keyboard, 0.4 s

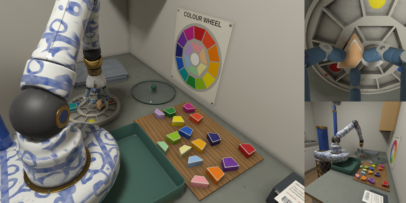R -237 555 806, 0 100 0, -94 0 35, 28, tips 0 -23 133, 19 10 133, -19 11 133. Base. Camera 614, 2 56 83, 100 -3 0

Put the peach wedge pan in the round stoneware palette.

> f10 x14
